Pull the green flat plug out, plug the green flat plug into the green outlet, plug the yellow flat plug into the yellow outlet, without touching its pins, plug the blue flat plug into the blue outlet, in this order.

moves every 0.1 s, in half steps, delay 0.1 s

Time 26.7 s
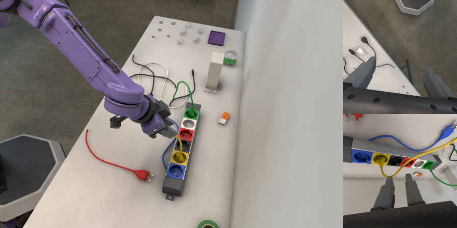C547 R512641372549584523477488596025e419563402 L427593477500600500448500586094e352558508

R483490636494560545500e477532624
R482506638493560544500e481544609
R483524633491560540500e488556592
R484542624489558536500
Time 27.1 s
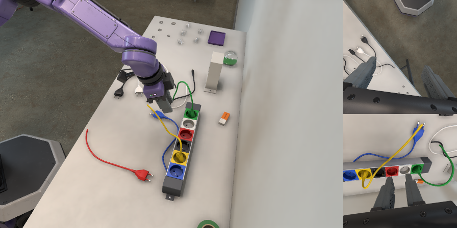C547 R509640393532594507511489599025e416568420 L427593477500600500448500586094e352558508

R489564601488552531500
R494580577490544525500
R502594548493530517500
R507598525496518509500
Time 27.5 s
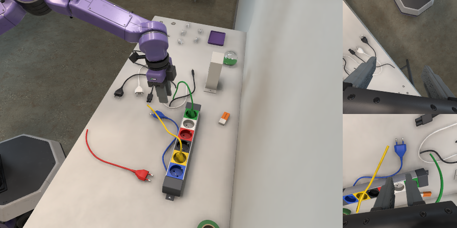C547 R508651407518598495536499593025e418579426 L427593477500600500448500586094e352558508

R510592507
R510578500e520552497
R508554499e512536497
hold
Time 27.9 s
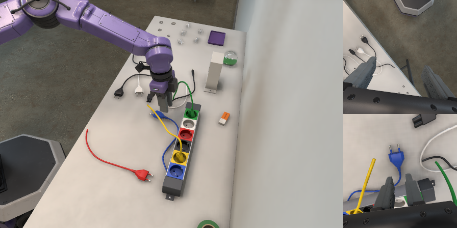C547 R510664407516599493539500592025e421587425 L427593477500600500448500586094e352558508

hold
hold
hold
R501512498500500500496
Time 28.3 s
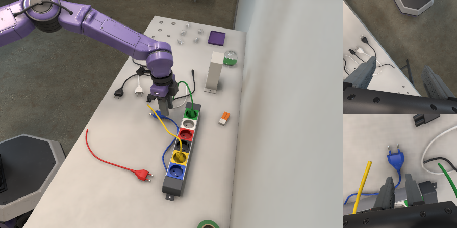C547 R510665407516598493539500592025e422588425 L427593477500600500448500586094e352558508

R504526498500500500490
R507540497
R507546497500500500497
R500542500
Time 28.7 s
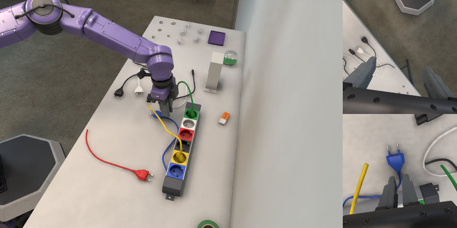C547 R511670407516599493539500592012e423591424 L427593477500600500448500586094e352558508

R493532503502500504500
R481522509503496507500
R471512513505494511500
R459506520507488515500
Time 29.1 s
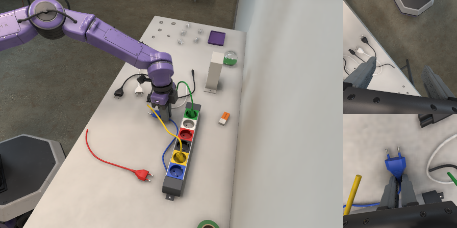C547 R509675408513599494538500592012e423593423 L427593477500600500448500586094e352558508

R450502525507482517500
R442502530506474522500e489486515
R439502533505466524500
R438500532505460524500
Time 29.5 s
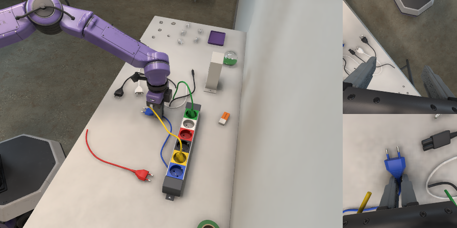C547 R501675412503600499527500596012e422590425 L427593477500600500448500586094e352558508

R436500530504456525500
R434498527504456525500
R434496524503456527497
R437496519499458529503
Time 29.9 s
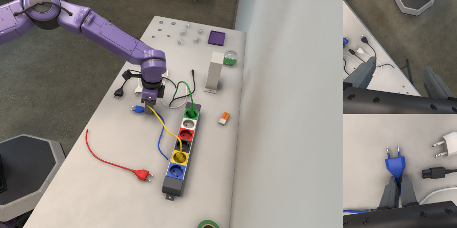C547 R491675416491600500504500600012e420587427 L427593477500600500448500586094e352558508

R439496516497458532497
R443496511497462535496
R445496505495464538500
R446496500494468540500
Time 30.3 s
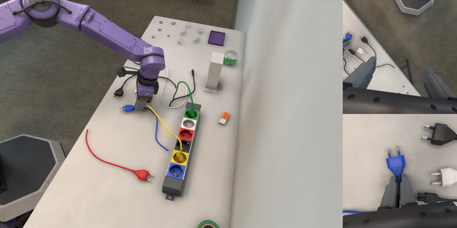C547 R482674419474596495483500598011e420587427 L427593477500600500448500586094e352558508

R445496495490470542500
R444496492488472543500e511532491
R443496486486476544500
R444496482484480546500
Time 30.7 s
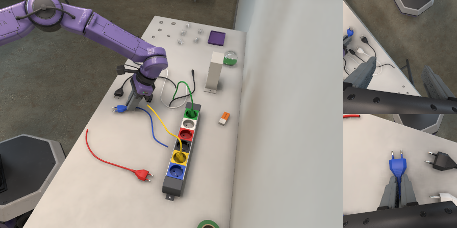C547 R473674418455588484467500595011e422591426 L427593477500600500448500586094e352558508

R444496479483482544500
R446496479481486543500
R449496478484488540500
R457498481484490536500
